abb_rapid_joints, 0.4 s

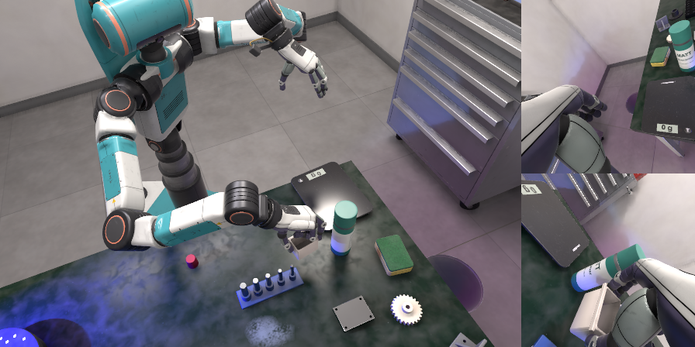R joints 62 51 -31 92 70 -72 -30, 654 -302 884, 28 -14 -95, 66 74 8, 56, tips 15 10 123, 24 80 123, 7 81 123, -8 28 65, -17 31 57. L joints 96 29 -54 116 62 -115 69, 517 64 1030, 0 0 -100, -100 0 0, 93, tips 15 10 122, 21 -103 119, 4 -105 123, -13 -106 119, -28 -102 98. Torso joints 256. Camera 804 -720 1660, -33 56 -76, 91 41 -9
T_ROB_R: MoveAbsJ [62.0,51.1,-31.3,92.2,69.5,-71.9,-29.7], vmax, fine, tool0;
T_ROB_R: g_MoveTo 55.8;
T_ROB_R: Set_thumb [15.3,9.9,122.7];
T_ROB_R: Set_index [23.7,79.9,123.1];
T_ROB_R: Set_middle [6.5,81.5,122.6];
T_ROB_R: Set_ring [-8.0,28.2,65.2];
T_ROB_R: Set_little [-16.5,30.6,56.8];
T_ROB_L: MoveAbsJ [95.6,29.3,-53.6,116.1,61.9,-115.1,69.1], vmax, fine, tool0;
T_ROB_L: g_MoveTo 93.1;
T_ROB_L: Set_thumb [15.0,9.7,122.0];
T_ROB_L: Set_index [21.2,-103.4,119.0];
T_ROB_L: Set_middle [4.0,-105.0,122.9];
T_ROB_L: Set_ring [-12.5,-105.6,119.4];
T_ROB_L: Set_little [-28.4,-101.5,98.4];
Set_torso [255.9];

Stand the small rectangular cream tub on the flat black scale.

T_ROB_R: MoveAbsJ [60.1,46.7,-35.3,105.7,57.7,-74.4,-10.3], vmax, fine, tool0;
T_ROB_R: g_MoveTo 41.2;
T_ROB_R: Set_thumb [16.1,24.9,120.1];
T_ROB_R: Set_index [23.4,71.1,122.1];
T_ROB_R: Set_middle [6.3,72.5,120.8];
T_ROB_R: Set_ring [-8.2,28.2,63.6];
T_ROB_R: Set_little [-15.8,30.8,57.5];
T_ROB_L: MoveAbsJ [95.7,29.2,-53.6,116.1,61.9,-115.2,69.2], vmax, fine, tool0;
